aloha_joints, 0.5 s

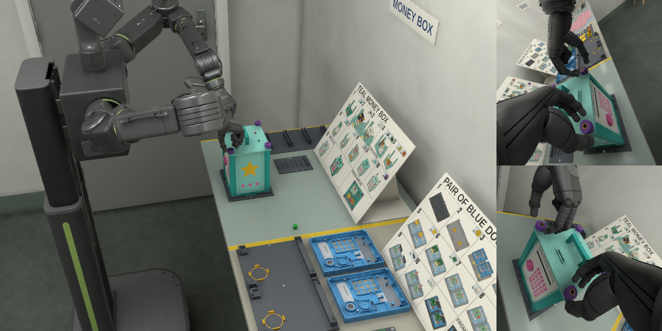R joints 122 40 -126 136 56 -50 81, 413 -73 198, -1 -1 -100, 87 50 -1, 27, tips 12 19 104, 21 58 105, 5 58 105, -8 34 50, -18 34 45. L joints 115 47 -121 128 86 -35 16, 412 68 198, -1 2 -100, -41 91 2, 29, tips 13 -19 105, 21 -60 105, 6 -60 105, -8 -34 50, -18 -33 45. Torso joints 732. Base. Camera 198 -1426 1092, 16 80 -58, 98 -21 -2
[2.008, 0.814, -2.110, 2.227, 1.507, -0.619, 0.281, 0.35, 0.013, -0.019, 0.105, 0.021, -0.060, 0.105, 0.006, -0.060, 0.105, -0.008, -0.034, 0.050, -0.018, -0.033, 0.045, 2.124, 0.695, -2.206, 2.379, 0.977, -0.869, 1.407, 0.33, 0.012, 0.019, 0.104, 0.021, 0.058, 0.105, 0.005, 0.058, 0.105, -0.008, 0.034, 0.050, -0.018, 0.034, 0.045, 0.732, 0.000, 0.000, 0.000]

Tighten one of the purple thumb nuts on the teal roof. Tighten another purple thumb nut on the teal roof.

[1.926, 0.631, -1.974, 2.388, 0.961, -1.284, 1.744, 0.36, 0.013, -0.018, 0.105, 0.020, -0.060, 0.105, 0.005, -0.061, 0.105, -0.008, -0.034, 0.053, -0.018, -0.033, 0.047, 1.915, 0.841, -2.024, 2.108, 1.912, -0.680, -0.389, 0.35, 0.012, 0.018, 0.104, 0.020, 0.060, 0.105, 0.005, 0.059, 0.105, -0.008, 0.034, 0.055, -0.017, 0.033, 0.050, 0.732, 0.000, 0.000, 0.000]
